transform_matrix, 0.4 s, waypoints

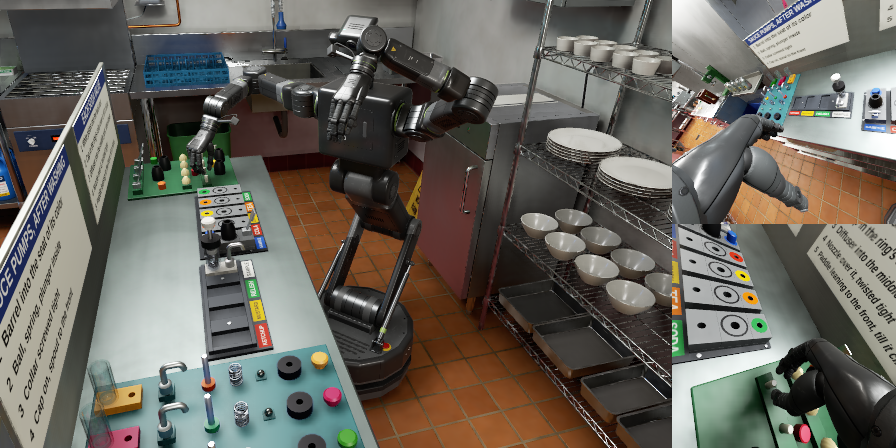R 313 -465 970, -1 1 -100, 100 0 -1, 23, tips 15 28 124, 24 65 126, 6 66 125, -10 40 66, -21 39 60. L 436 165 1275, 0 0 -100, -100 0 0, 96, tips 15 12 123, 21 -106 124, 4 -106 125, -13 -107 122, -28 -104 102. Base. Camera 1510 761 1705, -75 -43 -50, -50 86 2
right matrix: 0.005 1.000 -0.006 0.313 1.000 -0.005 0.005 -0.465 0.005 -0.007 -1.000 0.970; gripper: 0.023; thumb: 0.015 0.028 0.124; index: 0.024 0.065 0.126; middle: 0.006 0.066 0.125; ring: -0.010 0.040 0.066; little: -0.021 0.039 0.060
left matrix: 0.000 -1.000 0.000 0.436 -1.000 0.000 0.000 0.165 0.000 0.000 -1.000 1.275; gripper: 0.096; thumb: 0.015 0.012 0.123; index: 0.021 -0.106 0.124; middle: 0.004 -0.106 0.125; ring: -0.013 -0.107 0.122; little: -0.028 -0.104 0.102
base: 0.000 0.000 0.000

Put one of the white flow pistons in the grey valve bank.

right matrix: 0.005 1.000 -0.007 0.313 1.000 -0.005 0.005 -0.464 0.005 -0.007 -1.000 0.943; gripper: 0.022; thumb: 0.015 0.028 0.125; middle: 0.006 0.065 0.125
left matrix: 0.000 -1.000 0.000 0.436 -1.000 0.000 -0.001 0.165 0.001 0.000 -1.000 1.275
